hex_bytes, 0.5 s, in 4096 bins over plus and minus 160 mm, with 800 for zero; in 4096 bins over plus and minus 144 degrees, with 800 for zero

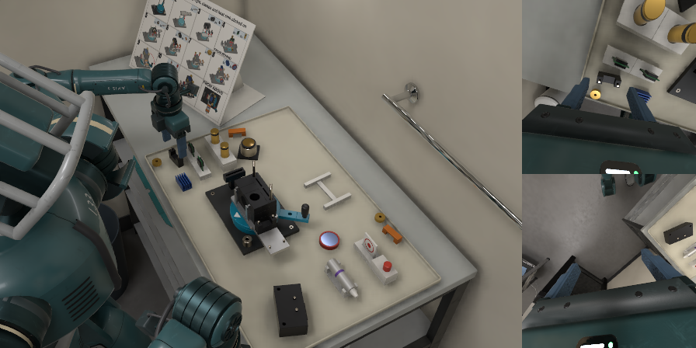R -58 767 325, 0 100 0, 12 0 99, 110. L -223 1017 1078, 0 100 0, 61 0 -80, 68. Base. Camera 1935, 0 72 69, 100 0 0

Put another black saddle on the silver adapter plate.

8008008008008008000008057FF9C97FC80680061F800800800
